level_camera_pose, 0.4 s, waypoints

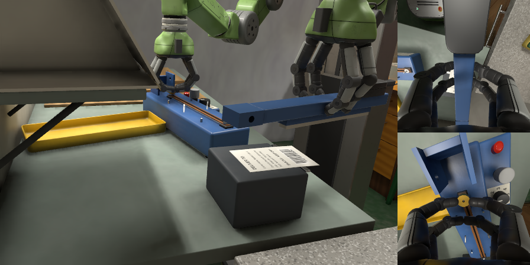R -53 213 848, 1 100 -3, 96 0 27, 16, tips 19 -16 131, 18 16 130, -18 6 127, -18 -8 127. L 203 132 518, 0 100 0, 52 0 -86, 29, tips 18 22 146, 18 -23 146, -18 -23 146, -18 22 146. Base. Camera 292, 2 35 94, 100 -5 0
R487553462501600497596500527016t500500500i500500500m500500500r500500500 L551533379500600500552500414029t500500500i500500500m500500500r500500500 B500500500

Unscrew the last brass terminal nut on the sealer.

R490553464503600499547500588017t500499500i500501500m500503501r500498501 L551532379500600500552500414014t500467483i501545473m501546472r501454471 B501500500
